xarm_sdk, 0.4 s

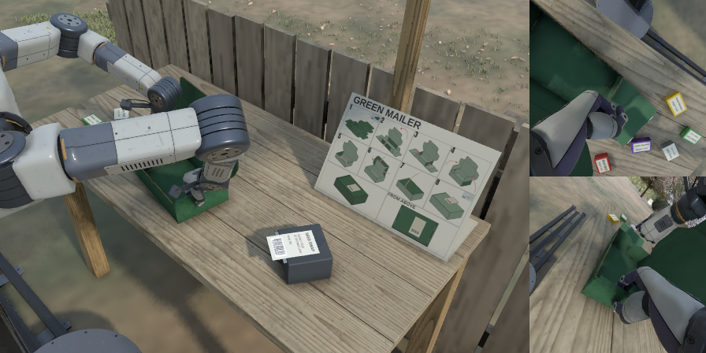R 471 -63 48, 4 9 -100, 8 99 9, 5, tips 14 43 121, 24 62 126, 6 64 125, -10 41 51, -22 42 51. L 487 235 115, 11 87 -48, 22 45 86, 0, tips 35 -65 102, 21 -42 63, 6 -40 63, -10 -37 59, -22 -37 55. Base. Camera 28 -958 956, 46 61 -64, 80 -61 -1
right.set_servo_cartesian([471.2, -63.1, 48.4, 174.8, 1.7, 175.0])
right.set_gripper_position(44)
right.move_thumb(14.3, 42.9, 120.6)
right.move_index(24.3, 62.0, 125.9)
right.move_middle(5.9, 63.7, 125.4)
right.move_ring(-10.0, 41.3, 51.2)
right.move_little(-22.3, 42.2, 51.1)
left.set_servo_cartesian([487.3, 235.1, 115.0, 119.2, -8.2, 168.4])
left.set_gripper_position(0)
left.move_thumb(34.7, -64.7, 101.8)
left.move_index(21.0, -42.1, 63.4)
left.move_middle(6.0, -40.3, 63.5)
left.move_ring(-9.5, -37.4, 58.6)
left.move_little(-21.8, -37.4, 54.8)
base.move(0.0, 0.0, 0.0)

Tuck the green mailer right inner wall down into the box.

right.set_servo_cartesian([470.2, -63.7, 49.5, 176.0, 0.0, 175.5])
right.set_gripper_position(5)
right.move_thumb(15.7, 44.4, 120.6)
right.move_index(22.4, 52.5, 122.8)
right.move_middle(5.8, 55.8, 122.0)
right.move_ring(-10.4, 43.1, 55.5)
right.move_little(-21.5, 42.2, 51.1)
left.set_servo_cartesian([487.7, 235.4, 114.6, 119.2, -8.3, 168.4])
left.move_thumb(34.5, -65.2, 101.4)
left.move_index(21.0, -42.1, 63.5)
left.move_middle(6.0, -40.3, 63.4)
left.move_ring(-10.4, -38.0, 58.9)
left.move_little(-21.6, -38.0, 55.4)
